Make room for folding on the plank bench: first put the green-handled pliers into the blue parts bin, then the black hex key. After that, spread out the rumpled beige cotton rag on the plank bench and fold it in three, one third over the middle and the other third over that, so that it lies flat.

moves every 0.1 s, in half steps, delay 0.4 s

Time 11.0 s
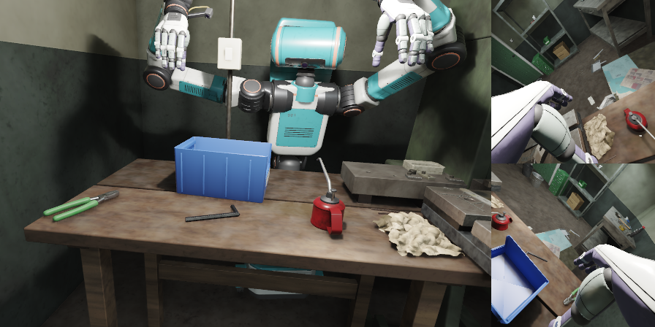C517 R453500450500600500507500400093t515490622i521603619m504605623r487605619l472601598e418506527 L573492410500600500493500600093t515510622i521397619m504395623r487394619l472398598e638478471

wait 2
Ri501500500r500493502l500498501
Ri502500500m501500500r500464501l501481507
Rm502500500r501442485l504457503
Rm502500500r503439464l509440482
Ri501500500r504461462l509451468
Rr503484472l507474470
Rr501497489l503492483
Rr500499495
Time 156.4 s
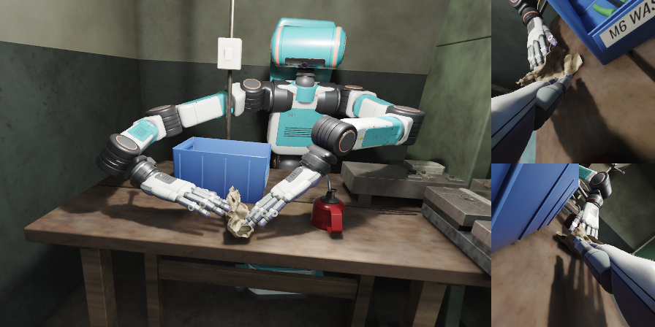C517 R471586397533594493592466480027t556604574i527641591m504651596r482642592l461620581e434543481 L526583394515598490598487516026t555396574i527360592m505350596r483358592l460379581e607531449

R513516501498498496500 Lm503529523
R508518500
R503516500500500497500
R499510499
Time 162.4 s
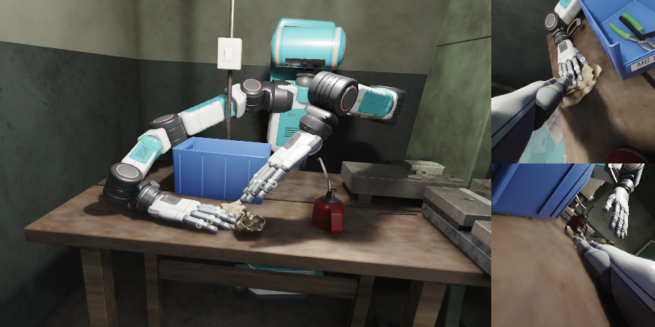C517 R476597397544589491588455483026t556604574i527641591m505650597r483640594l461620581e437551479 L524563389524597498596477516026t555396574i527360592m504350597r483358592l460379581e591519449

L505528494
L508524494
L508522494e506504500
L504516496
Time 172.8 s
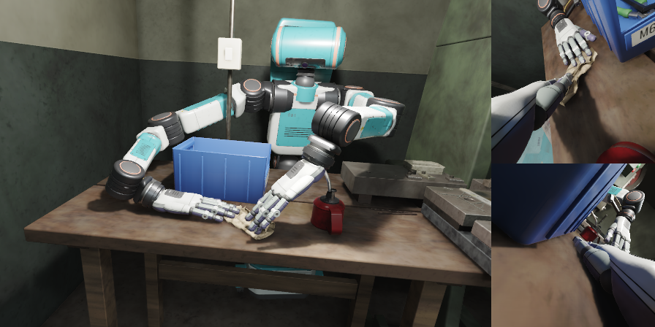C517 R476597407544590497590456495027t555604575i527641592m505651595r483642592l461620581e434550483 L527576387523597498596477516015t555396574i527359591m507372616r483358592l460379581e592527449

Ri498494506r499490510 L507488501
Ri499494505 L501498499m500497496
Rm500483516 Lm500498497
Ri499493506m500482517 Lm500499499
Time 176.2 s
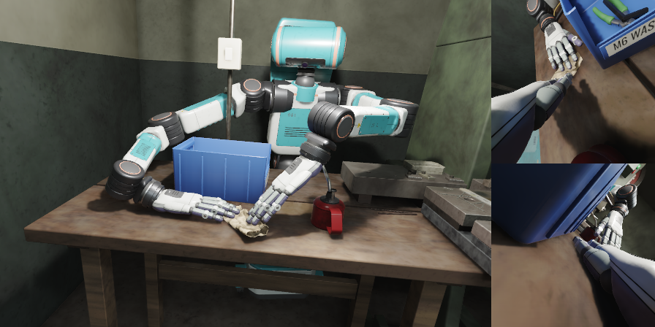C517 R476596407544590496590456496026t555604574i527639592m504650596r483641593l461620581e434550483 L529578395525597497596475515026t555396574i527359591m505350597r483358592l460379581e602527449

Ri500495507 L500520497
L499520499m500503504
Rt501499502r499491509 L499522499
Ri499495505 L500522500m500505507
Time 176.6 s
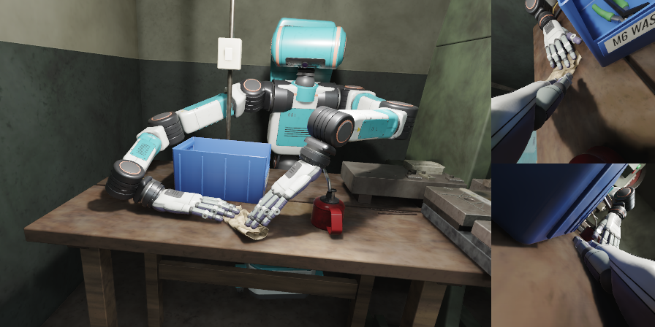C517 R476596407544590496590456496026t555604574i526640592m504650596r482641593l461620581e434550484 L528580395525597497596476516027t555396574i527359591m504349595r483358592l460379581e602528449

Ri499495506 L500524500m501507509
Rt501498501i500495505 L500524497m501509511
Rt502498501i500495505m500478519r500491509 L501524499m502509512r499501501
Rt502498501i500495505 L501526499m502511514
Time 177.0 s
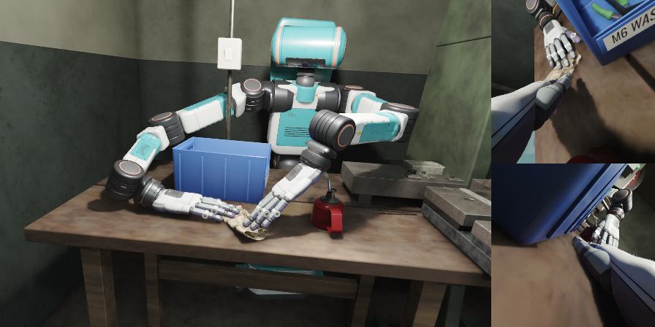C517 R476596407544590496589456496026t556604574i527640593m504650597r482641593l461620581e435550483 L528581395522597496596479516029t555396574i527359591m504346591r483358592l460379581e603530449

Rt501499502 Lm502512515
Rt502499502i500495504
Li500501500m502513515
Rr500492509 Lm502514516
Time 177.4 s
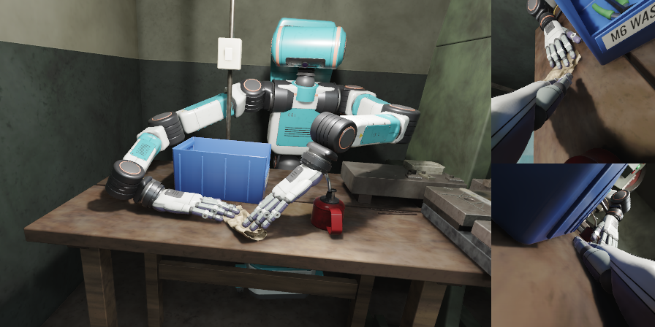C517 R476596407544590496589456496026t555604574i527640593m504650597r482641593l461620581e435550483 L528582395520598496597481516029t555396574i527359591m504345590r483358592l460379581e604531449

R494542503i500495505m500477520 Li500502501m502515517
R494534503i500494506 L503528500m502517518
R494524503i500494507 L503532500i500501502m502518519
R494514503 Li500500501m502519519
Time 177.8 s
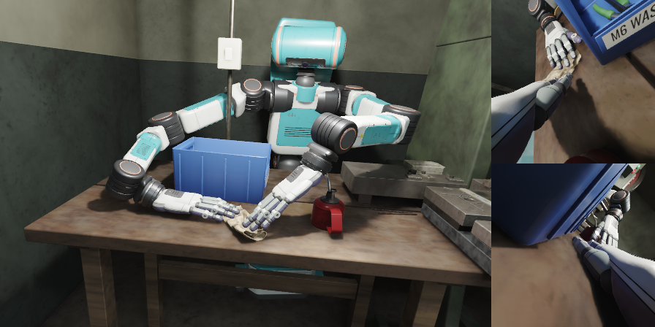C517 R476596407544590496590456495026t556604574i527640592m504650596r482641593l461620581e434550484 L528582395519598495597482516029t555396574i527359591m504346591r482359593l460379581e604531449

R493506502 L504532501m501520520
R492498500t499501499i500498503 Lm501521520
R489492498505502513500m501481515r501496504 L506534503m501521521
R476486494505504513500i500503497m501485512r501499501 Lm501522521
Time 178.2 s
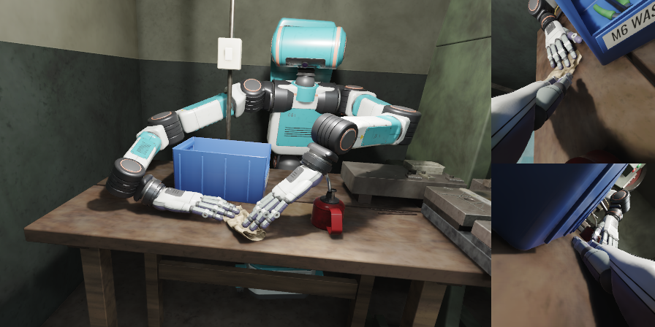C517 R476596407543590496590457495025t557603576i526638594m504649598r482640595l461620581e434550484 L527582395518598495597483516028t555396574i527360592m505347592r482359593l460379581e604531449

R464478491505504515500i500504495m501489509r501502497 Li499500501m501523521
R459472489503506514500i500504495m500492506r500505494 Lm501524522
R457470487503506511500m500498501r500506493 L506534503m501524523
R460468487505506510500m500503497 Lm501525523
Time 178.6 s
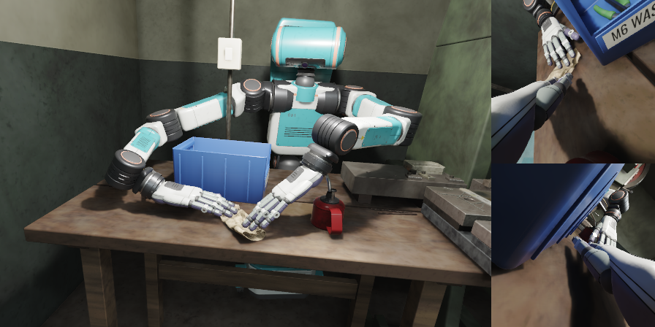C517 R474592407539592497592461494020t556603575i527635598m504641606r482634601l461620581e433547485 L527583395517598495597484516028t555396574i527360592m504347593r482359593l460379581e605532449

R466470487503506508500m500512490 Li499500500
R471478490502504507500m500512489 Li500499499m501526523
R480488492502502504500m500509491 Lm501527524
R491496495m500507493
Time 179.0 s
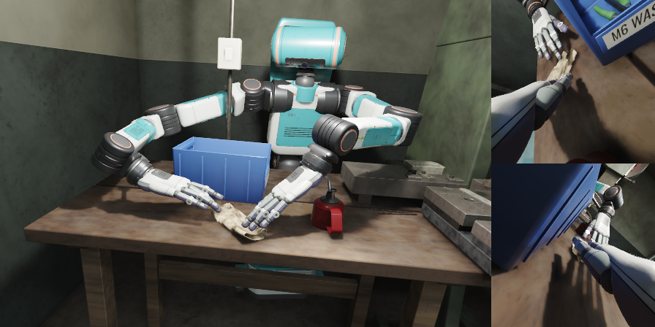C517 R465585405531595498594469489018t556604575i527640593m504633612r483640594l461620581e432543484 L527582394517598494598484516027t555396574i527360592m504348594r482359593l460379581e605532449

R497502497 Lm501528524
Lm501528524
Lm501529524
Rm500501499 L509532503
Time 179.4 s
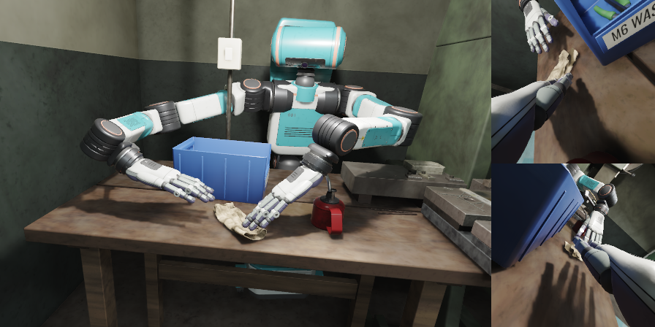C517 R460581403527596498595473486024t556604575i527640592m504646601r483641593l461620581e432540482 L527582394516599494598485516027t555396574i526359592m504348594r482359593l460379581e605532449

L509524503
L509516503
L509506503
L510496501
L511492500
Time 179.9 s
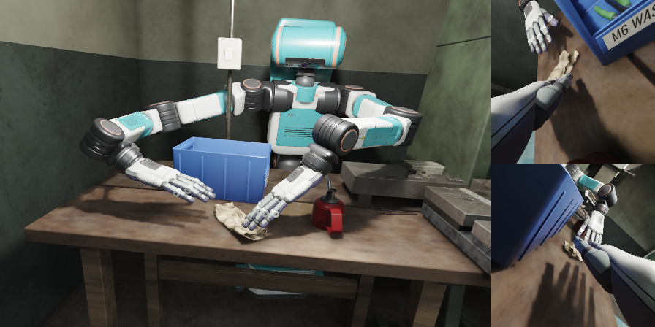C517 R459580403527596498595473486026t556604575i527640592m504650597r483641593l461620581e432540482 L527582394516599494598485516027t555396574i526359591m504349595r482359593l460379581e605532449

L514486500m502519514
L520478499507500484500m502513509
L523470496505498483500m501504503
L524462495504498484500m500499499
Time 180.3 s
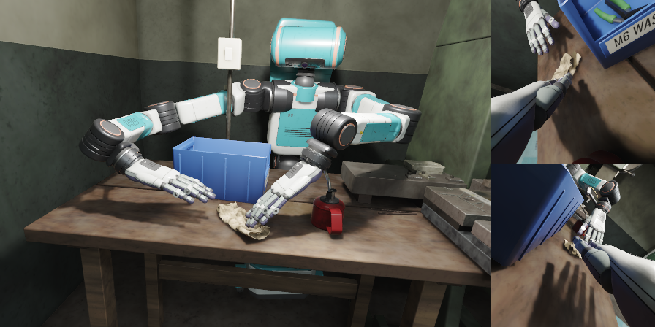C517 R459581403527596498595473486026t556604575i527640592m504651596r483641593l461620581e432540482 L527580395519598495597482515024t555396574i526359591m504355602r482359593l460379581e604530449

L524458495504500487500m499483487
L525458494505500489500m499482485
L524462495504500490500m499483484
L520470497504500493500m499491491e492472500
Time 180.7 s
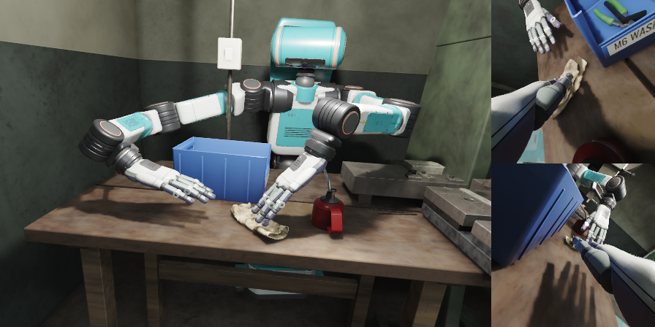C517 R459581403527596498595473486026t556604575i527640592m504651596r483641593l461620581e432540482 L531574394527596498595474516015t555396574i526359591m506373617r482359593l460379581e602525449

L513478498
L506488500500500497500
hold
hold
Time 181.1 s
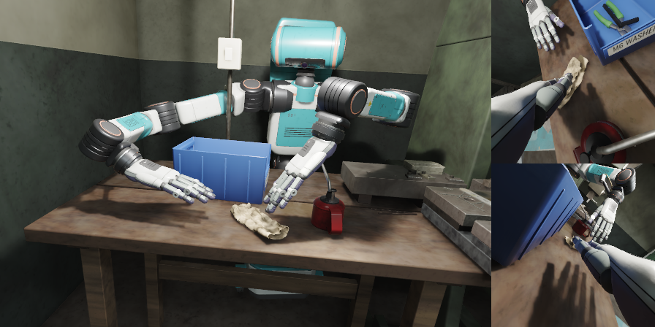C517 R459581403527596498595473486026t556604575i527640592m504651596r483641593l461620581e432540482 L536566393534594501593466515023t555396574i526359591m505357604r482359593l460379581e600519449

hold
hold
hold
L503498503
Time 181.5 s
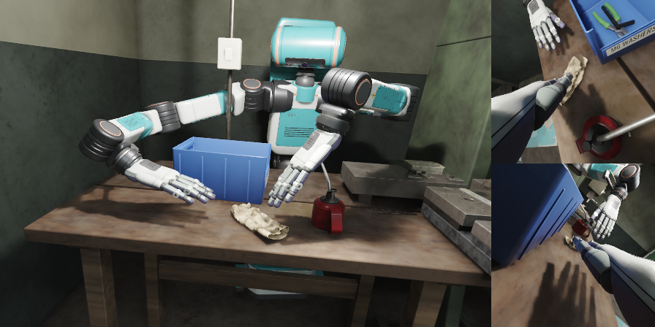C517 R459581403527596499595473486026t556604575i527640592m504651596r483641593l461620581e432540482 L538562393537593502592463514026t555396574i526359591m504350597r482359593l460379581e600516449

hold
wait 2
R510500504499498501500 L501506490497502500500
R523500508499496501500 L502512480493504502500
R534500510500494503500e495494506 L503516473492506503500
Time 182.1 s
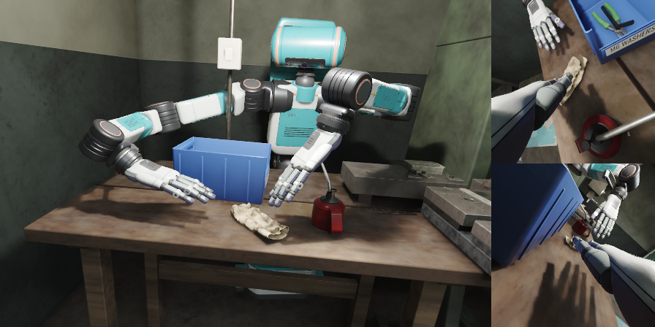C517 R459581403527596498595473486026t556604575i527640592m504651596r483641593l461620581e432540482 L539562393537593502592463514026t555396574i526359591m504350597r482359593l460379581e601516449

R541498514499492504500 L506520470490508502500
R540502513497490503500 L503522476492506500500
R536508512499492501500 L502524486
R526514508499496501500 L503526491
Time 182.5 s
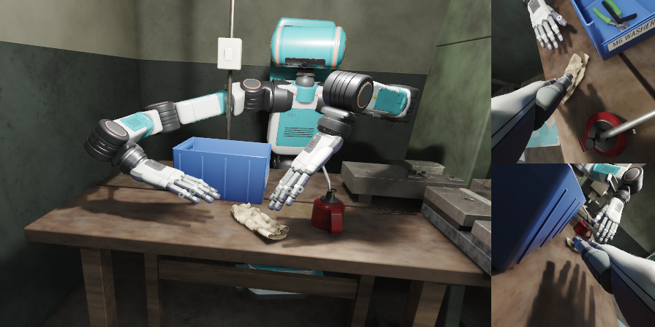C517 R463581404526596499596474488026t556604575i527640592m504651596r483641593l461620581e432540483 L539563390536593498592464514026t555396574i526359591m504350597r482359593l460379581e600517449

R516518504 L501524496499500501500
R509520503 L500522497
R506522503 L500520497
R504520501 L501512499
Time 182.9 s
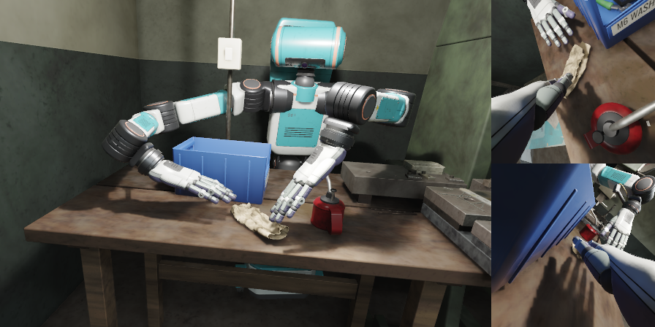C517 R471582406524597499597476494026t556604575i527640592m504651596r483641593l461620581e431540484 L540569385536593493593465512026t555396574i526359591m504350597r482359593l460379581e598520449

R503516500
R503508500
R501502501
hold
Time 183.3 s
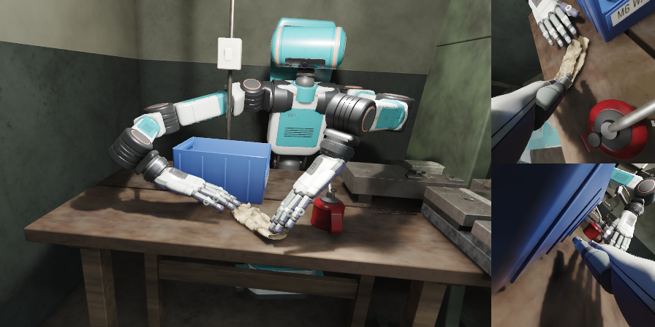C517 R473587407524597499597476495026t556604575i527640592m504651596r483641593l461620581e431542485 L540573384535593493593466512026t555396574i526359591m504350597r482359593l460379581e598523449

hold
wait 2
R500498503
R500496503 L500496500
R500496503
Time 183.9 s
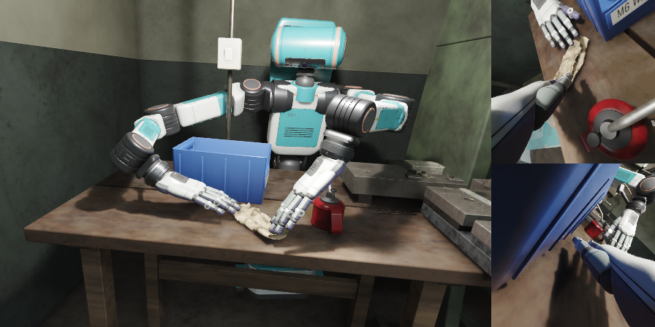C517 R473589407524597499597476495026t556604575i527640592m504651596r483641593l461620581e431543484 L540574384535593493593466512026t555396574i526359591m504350597r482359593l460379581e598523449

hold
hold
L500500503
R500504500 L500504503
R500510500 L500510500
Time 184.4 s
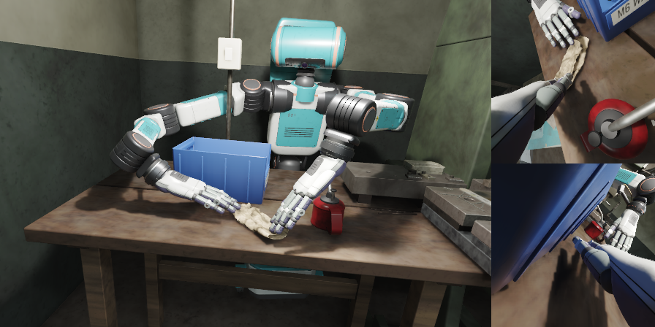C517 R473588407524597499597476495026t556604575i527640592m504651596r483641593l461620581e431542485 L540573384535593493593466512026t555396574i526359591m504350597r482359593l460379581e598523449

R501512501 L500512500
R501512501 L500512500
R500512500 L501512501
R500512500 L501514501
R500514500 L500512500
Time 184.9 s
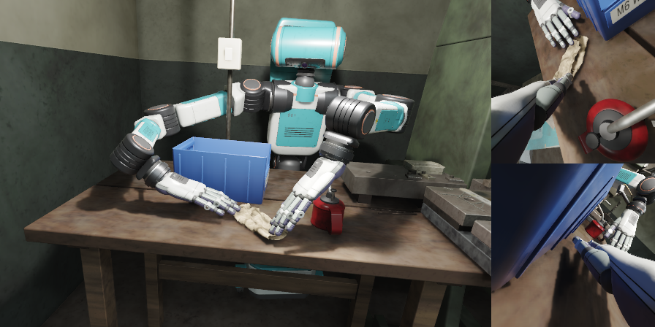C517 R473590407524597499597476495026t556604575i527640592m504651596r483641593l461620581e431543485 L540574384535593493593466512026t555396574i526359591m504350597r482359593l460379581e598524449

R500516500 L500514500
R499518501m500497503r500499501 L500518500
R500520503m500496505 L501520501
R501522501i500498503m500494507r500499502 L501520501m501504505
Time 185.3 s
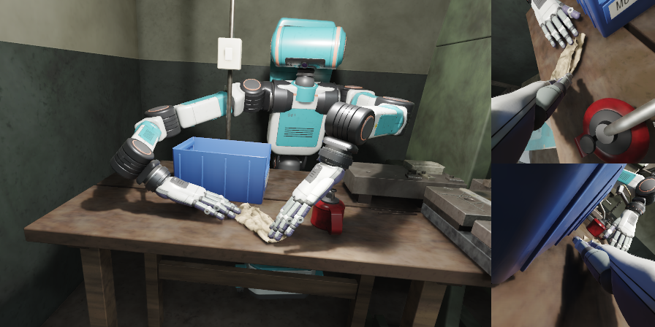C517 R473592407524597499597476495027t556604575i527640592m505652594r483641593l461620581e432544485 L540577384535593493593466512027t555396574i526359591m504350596r482359593l460379581e598525449

R500524500i500497504m500492510r500499502 L501522501m501505506
R500524500i500496506m500490511 L501522501i501501501m502507508
R500526500i500495507m500489513r500497504 L501524501m502508509
R499528501i500494508m500488514r500496505 L500524500i501503503m502509511
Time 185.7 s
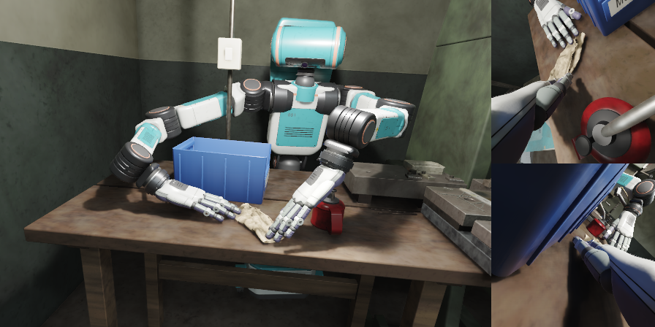C517 R473594407526596498596474494030t556604575i526643589m504654590r482643590l461620581e432545485 L540579384532594492594469513029t555396574i526358591m503346592r482359593l460379581e599527449

R499530501i501495506m500487516 L501526501i501504504m502509512
Ri501495507m500486517 Lm502510512
Ri501494508r499495506 Li501504504m502511513
Ri500491511m499484519 L501524501i501504505m503512514
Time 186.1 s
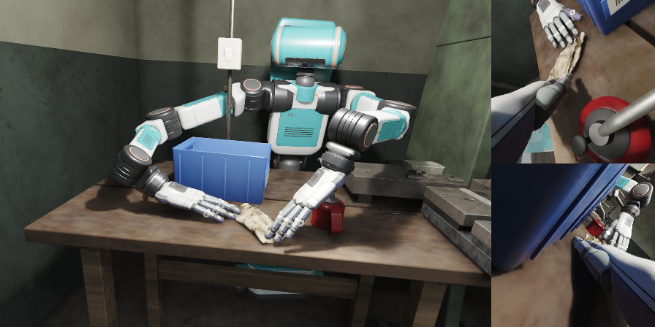C517 R474595407529596497596471495030t556604575i527644588m505655589r483644590l461620581e432546484 L540580384530595491595471513029t555396574i526358590m503346591r482359593l460379581e600528449

Rm499482520r499494507 Li501504505m503513514
Ri500491511m499481521 Li501504505m503513515
R497520503i500490512m499480521 L504516501m503514515
R497508503i500489512m500479521r500494506 L504508501m503514515
R496496502m500479521r500495506 L506494503m503515515
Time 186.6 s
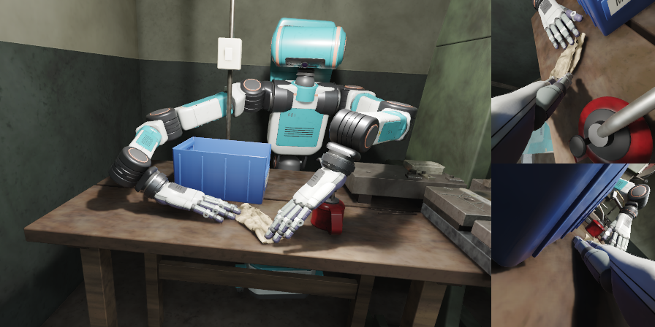C517 R474595407530595497595470495030t556604574i527644588m505655590r482644590l461620581e433547484 L539580384528595491595473513028t555396574i526359591m503347592r482359593l460379581e601528449

R496484502m500479519 L507482501i501502503m503515515
R496476502r501500500 L504474501i501500501
R496470502i501498502m500485513r500503496 L501468501i500498498m501507507
R496464502i500505495m501490508r500504496 L499462501i499497497m499499500
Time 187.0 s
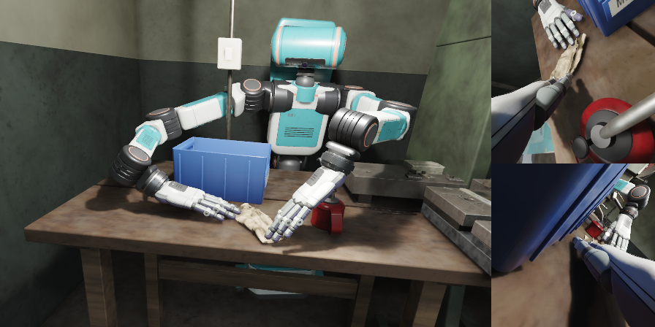C517 R474594407530595497595470495027t556604575i526641592m504652594r482641594l461620581e432546485 L539579384529595491595472513026t555396574i527361593m504348594r482359593l460379581e600528449

R497462500i500507493m501496503r500503497 L499462501m498492492
R484462496i500506493m500506496 L503464503m498492492
R467464491502504504500m500511491 L509462503m498492492
R450464486502508504500m500512490r500501499 L519458506i500499499m499495495
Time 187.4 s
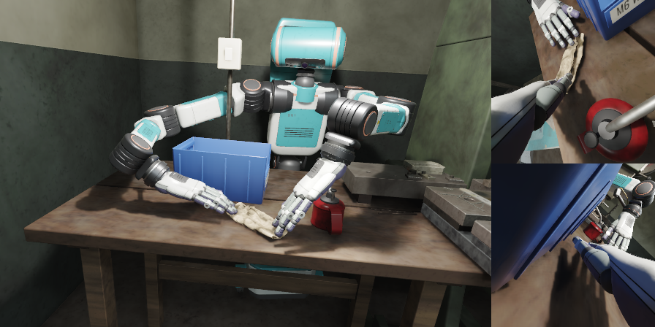C517 R473588407526597498596474495016t556604575i527632600m504637609r483638596l461620581e431543485 L540574384534594492594467512019t555396574i528362595m507362609r482359593l460379581e599524449

R439468481502510504500i500501499m500508492r500500499 L530452512m500497496e535472500
R434470479503510506500m500507493 L536446514
R436470481503508506500m500504495 L534448516m500499498
R447476486502508504500e507480484 L529460513m500500499
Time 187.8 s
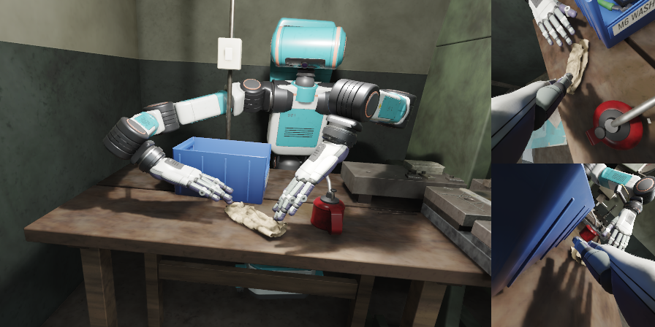C517 R469580406523597499597477493020t556604575i527639593m504639608r482642593l461620581e431540484 L540565384535593493593466512024t555396574i527360592m505354601r482359593l460379581e598520449

R464484491502506504500r500500501 L520472508
R481492496m500501498 L509484505
R496498499
hold
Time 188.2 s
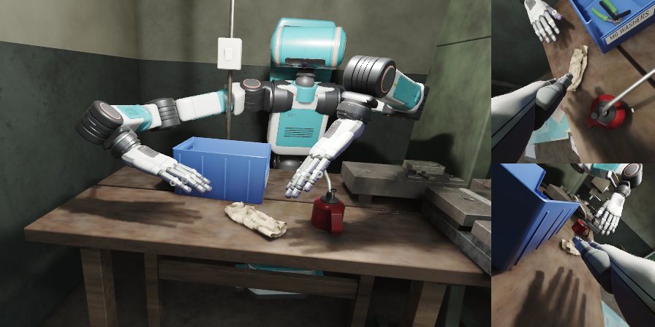C517 R455573402520598499597480486026t556604575i527640592m504649598r482641592l461620581e432537481 L547554387535593492593466512026t555396574i527359591m505350597r482359593l460379581e607514449

Rr500501499
hold
hold
hold
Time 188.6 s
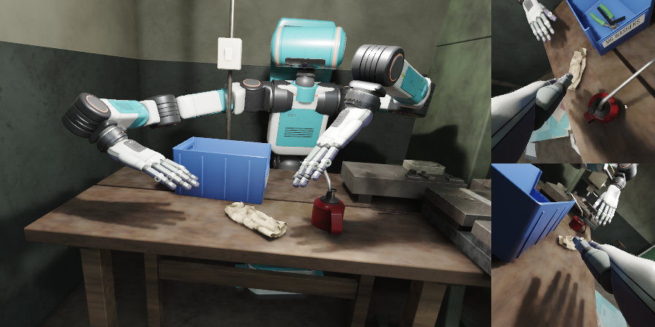C517 R450571400518598499597482483026t556604575i527640592m504650597r482642593l461620581e433535479 L550550388535593492593466512026t555396574i527359591m505350596r482359593l460379581e610512450

hold
hold
hold
hold
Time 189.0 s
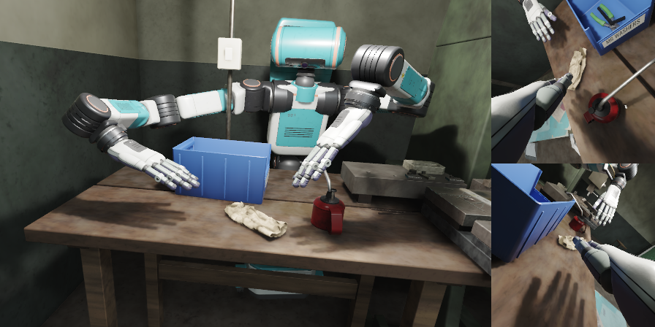C517 R450571400518598499597482483027t556604575i527640592m504651596r482642592l461620581e433535479 L550550388535593493593466512026t555396574i527359591m505350596r482359593l460379581e610512450

hold
hold
hold
hold
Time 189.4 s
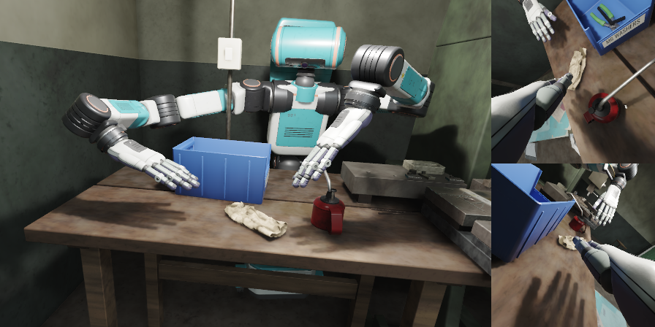C517 R450571400518598499597482483027t556604575i527640592m504651596r482642592l461620581e433535479 L550550388535593493593466512026t555396574i527359591m505350596r482359593l460379581e610512450

done
